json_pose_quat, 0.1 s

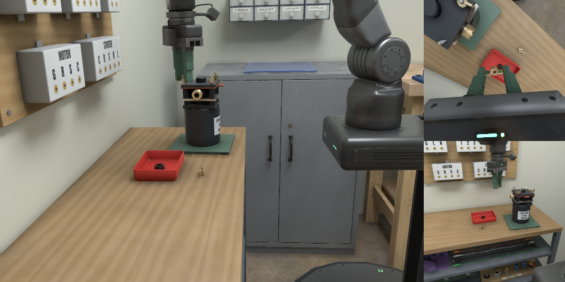R 562 122 221, 0 1 -100, -62 79 1, 31. Camera 439 1136 370, 6 -95 -30, -100 -5 -3
{"arm": {"position": [0.562, 0.122, 0.221], "rotation": [0.000, 0.327, -0.945, -0.004], "gripper": 0.031}}

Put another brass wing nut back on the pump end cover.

{"arm": {"position": [0.566, 0.074, 0.240], "rotation": [0.001, 0.400, -0.916, 0.000], "gripper": 0.000}}
